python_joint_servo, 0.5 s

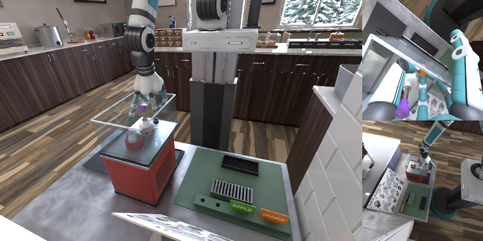R joints 14 38 116 -9 35 -78, 469 -122 275, -17 -5 -98, 30 95 -10, 14, tips 0 -15 144, 89 -29 145, 9 12 145, -8 12 145, -95 -31 143. Torso joints 847. Base. Camera 976 197 576, -79 -32 -53, -35 93 -4
arm.servo_j([0.238, 0.661, 2.020, -0.154, 0.616, -1.367])
arm.gripper.move(0.014)
arm.move_thumb(0.000, -0.015, 0.144)
arm.move_index(0.089, -0.029, 0.145)
arm.move_middle(0.009, 0.012, 0.145)
arm.move_ring(-0.008, 0.012, 0.145)
arm.move_little(-0.095, -0.031, 0.143)
torso.move(0.847)
base.move(0.000, 0.000, 0.000)

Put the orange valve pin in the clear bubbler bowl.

arm.servo_j([0.237, 0.677, 2.018, -0.158, 0.600, -1.359])
arm.gripper.move(0.000)
arm.move_thumb(0.000, -0.003, 0.137)
arm.move_index(0.089, -0.029, 0.146)
arm.move_middle(0.004, 0.004, 0.140)
arm.move_ring(0.000, 0.003, 0.138)
arm.move_little(-0.100, -0.032, 0.140)
